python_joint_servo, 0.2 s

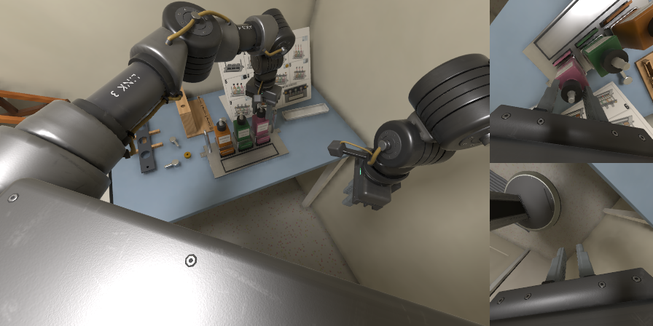R joints 118 20 -120 139 -58 4 116, 360 -164 234, 0 0 -100, 100 -4 0, 20. L joints 92 -1 -115 43 -74 19 124, 658 121 145, 0 0 -100, 21 98 0, 42. Torso joints 797. Base. Camera 116 20 677, 50 15 -85, 29 -96 0
right.servo_j([2.065, 0.343, -2.090, 2.431, -1.004, 0.065, 2.022])
right.gripper.move(0.020)
left.servo_j([1.598, -0.013, -2.010, 0.746, -1.284, 0.336, 2.159])
left.gripper.move(0.042)
torso.move(0.797)
base.move(0.000, 0.000, 0.000)

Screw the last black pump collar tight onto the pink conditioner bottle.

right.servo_j([2.070, 0.344, -2.088, 2.432, -1.004, 0.070, 2.022])
left.servo_j([1.582, -0.015, -1.949, 0.707, -1.330, 0.292, 2.653])
torso.move(0.795)
